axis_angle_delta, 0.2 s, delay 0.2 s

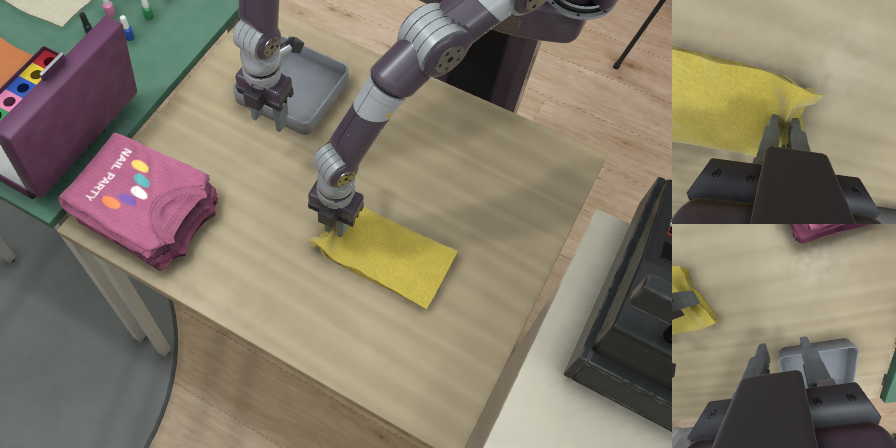R 403 -249 147, 0 1 -100, 0 -100 -1, 45. L 488 -49 18, 0 0 -100, 6 -100 0, 16. Base. Camera 1090 299 1300, -42 -24 -88, -50 87 0

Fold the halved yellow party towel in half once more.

right position: 0.0 0.0 0.0
left position: -0.1 0.5 -0.3; rotation: -0.56 0.83 -0.06 0.5; gripper: 0.4
base: 0.0 0.0 0.0
